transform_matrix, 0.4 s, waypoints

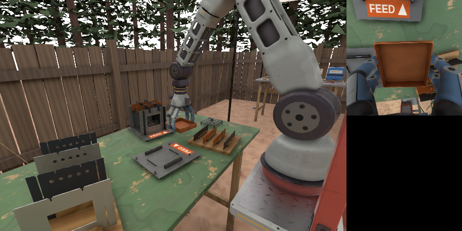R 764 -71 106, 0 -1 -100, -15 -99 1, 106, tips 18 -61 148, 18 61 148, -18 61 148, -18 -61 148. Camera 274 558 414, 62 -72 -32, -76 -65 -2
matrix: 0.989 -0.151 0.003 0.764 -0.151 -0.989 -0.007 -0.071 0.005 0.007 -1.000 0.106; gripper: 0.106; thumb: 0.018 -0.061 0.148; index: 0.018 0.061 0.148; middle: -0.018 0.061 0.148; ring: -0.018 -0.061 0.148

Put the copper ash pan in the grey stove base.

matrix: 0.991 -0.134 0.000 0.731 -0.134 -0.991 -0.008 0.077 0.001 0.008 -1.000 0.097; gripper: 0.091; thumb: 0.018 -0.032 0.149; index: 0.018 0.015 0.145; middle: -0.018 0.015 0.145; ring: -0.018 -0.014 0.145
